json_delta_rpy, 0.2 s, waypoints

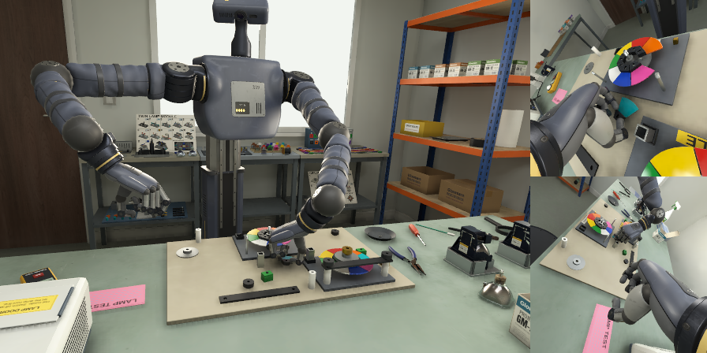R 400 -391 158, 0 0 -100, 34 94 0, 19, tips 17 23 106, 17 71 108, 6 43 74, -10 40 66, -21 39 59. L 491 -62 16, 0 0 -100, 81 58 0, 10, tips 17 -29 107, 18 -64 108, 6 -43 69, -10 -41 61, -21 -40 55. Base. Camera 1148 -489 444, -85 47 -24, 47 88 3

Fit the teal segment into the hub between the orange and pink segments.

{"right": {"position": {"x": 0.0, "y": 0.1, "z": 0.1}, "thumb": {"thumb_x": 0.2, "thumb_y": -0.4, "thumb_z": 0.3}, "index": {"index_x": -0.2, "index_y": 0.6, "index_z": 0.0}, "middle": {"middle_x": 0.0, "middle_y": 0.1, "middle_z": -0.4}, "ring": {"ring_x": -0.1, "ring_y": -0.1, "ring_z": 0.0}, "little": {"little_x": 0.4, "little_y": 0.0, "little_z": -0.1}}, "left": {"position": {"x": -0.7, "y": 0.8, "z": 11.2}, "rotation": {"roll": 0.5, "pitch": 0.2, "yaw": -2.9}, "grip": 0.08, "thumb": {"thumb_x": -0.2, "thumb_y": -1.2, "thumb_z": -0.9}, "index": {"index_x": 0.0, "index_y": 2.6, "index_z": -1.0}, "middle": {"middle_x": -0.1, "middle_y": 0.0, "middle_z": 0.5}, "ring": {"ring_x": -0.2, "ring_y": -0.2, "ring_z": -0.1}, "little": {"little_x": 0.5, "little_y": 0.1, "little_z": -0.2}}}
